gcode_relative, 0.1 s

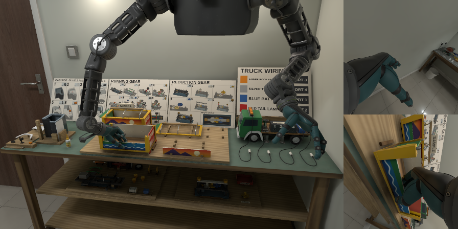R 236 -369 57, -26 65 -72, -91 -42 -5, 20, tips 15 29 125, 24 64 125, 7 65 125, -10 40 65. L 323 398 281, 74 -8 -67, -1 -99 12, 96, tips 15 12 123, 21 -106 124, 4 -106 125, -13 -107 122. Base. Camera 1062 425 642, -80 -49 -36, -51 86 -3

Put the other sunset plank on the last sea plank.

T1 G91 G1 X-0.2 Y1.4 Z12.0 A0.0 B0.0 C0.0 S21.1
